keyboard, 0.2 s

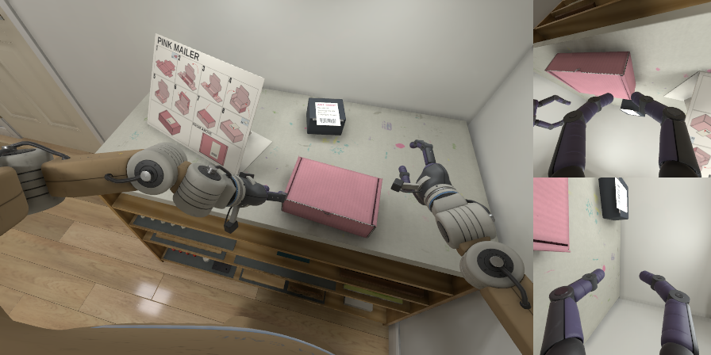R 352 495 428, 4 33 94, 11 -94 32, 51, tips 0 -34 146, 0 34 147. L 13 519 346, 51 72 47, -82 25 51, 25, tips 0 21 146, 0 -20 146. Base. Head 16 53. Camera 652, 0 80 60, 100 0 0

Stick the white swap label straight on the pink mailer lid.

R> d1 s2 x1 L> d1 r1 s2 B 6 2 1.4
